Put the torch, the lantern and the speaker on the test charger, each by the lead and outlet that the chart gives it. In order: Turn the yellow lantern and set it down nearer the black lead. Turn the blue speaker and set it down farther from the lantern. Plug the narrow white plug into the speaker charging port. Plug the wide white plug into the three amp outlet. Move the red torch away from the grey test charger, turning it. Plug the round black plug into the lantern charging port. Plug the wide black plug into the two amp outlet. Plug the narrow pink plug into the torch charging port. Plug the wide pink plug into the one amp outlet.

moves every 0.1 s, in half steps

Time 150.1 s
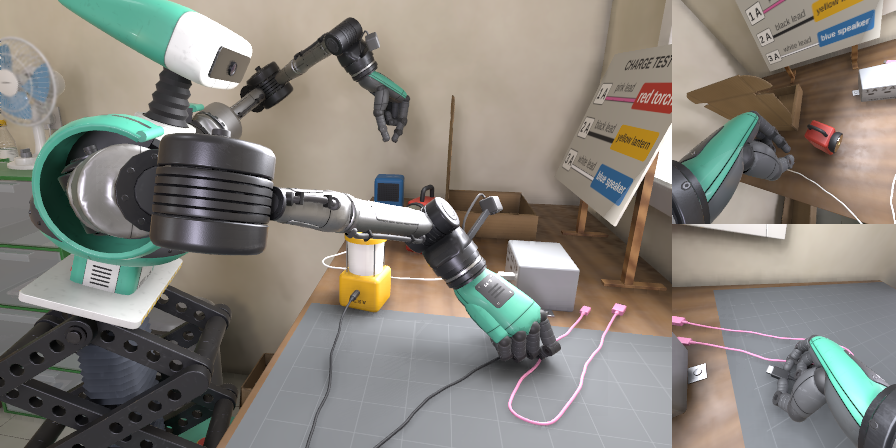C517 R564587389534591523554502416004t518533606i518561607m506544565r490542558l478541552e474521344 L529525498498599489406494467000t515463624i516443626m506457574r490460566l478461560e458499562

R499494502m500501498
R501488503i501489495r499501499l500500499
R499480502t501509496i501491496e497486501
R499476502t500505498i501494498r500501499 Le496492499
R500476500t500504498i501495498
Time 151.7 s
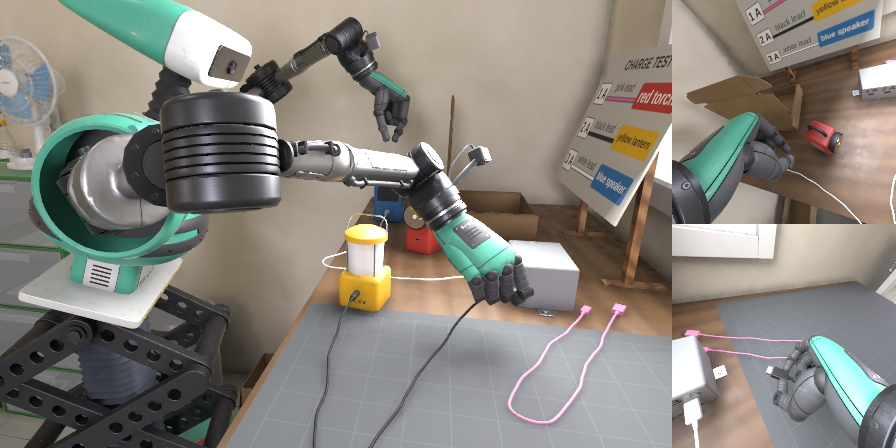C517 R558572397534592520545503411004t518533606i518560608m506544564r490543557l478542552e477512349 L529525498498599489406494467000t515463624i516443626m506457574r490460566l478461560e457498562

R463472610497538505500t502520488i504481488
R483480617495538504500t503522486i504479485e570474624
R499484618494538501500t503525484i505477483e566480640
R505490608493540500500e551482645
R501496593494540498500e530478640 Le497498501
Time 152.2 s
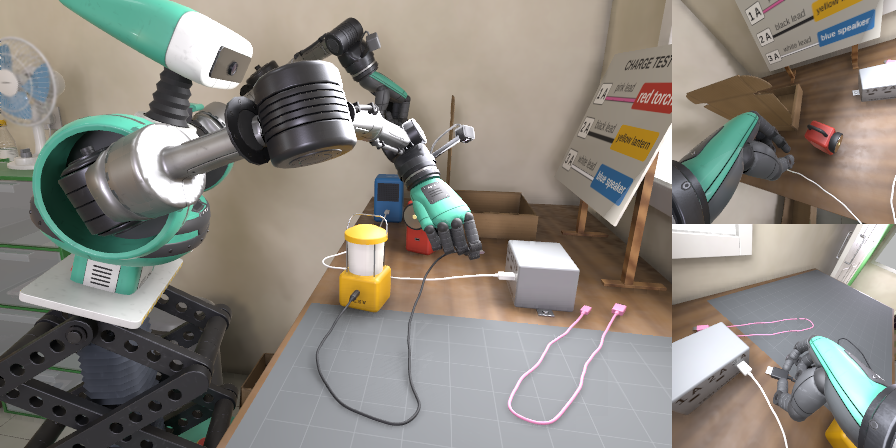C517 R553566426536593503510499401003t517534606i519560608m506545563r490543556l478542551e492506379 L529525498498599489406494467000t515463624i516443626m506457574r490460566l478461560e457498562

R488502574495538494500e515482620
R478508560496538492500e511500597
R476518542495534494500
R481528528496528495500
R488532514497516498500
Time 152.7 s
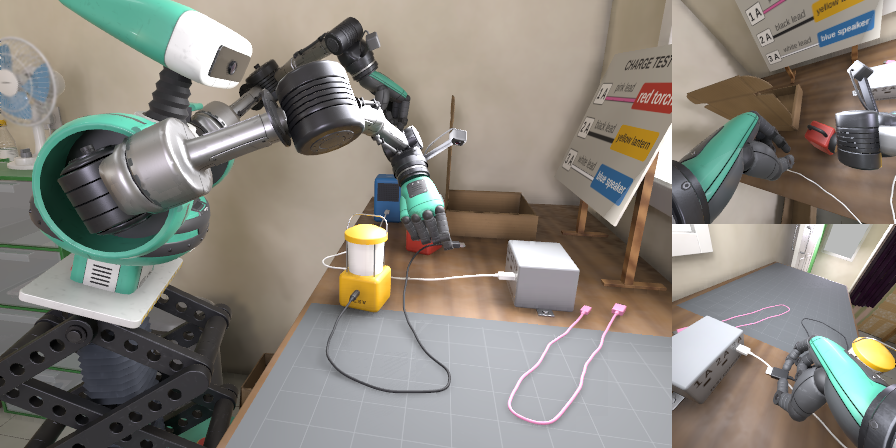C517 R548569440539591487479495402003t517534607i519560608m506545563r490543556l478542551e495507402 L529525498498599489406494467000t515463624i516443626m506457574r490460566l478461560e457497561

R499528504498508499500t503521487i504480486m500501499
R503516499t502517490i503483489m500501498r499501498l500501499
Rt502512493i502487493
Ri502488493r500500499
Rm500500501r500500501l500500501
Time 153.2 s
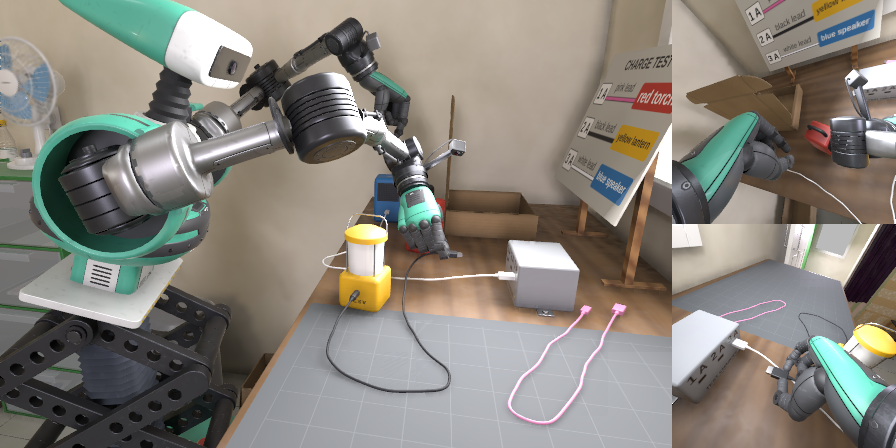C517 R548573440539591485476494403004t518534606i518560608m506546561r490544554l478543550e496510404 L529525498498599489406494467000t515463624i516443626m506457574r490460566l478461560e457498562

R500500500
R503502499500502500500
R508506498500504500500
R517510497500504500500
R524514497497506501500
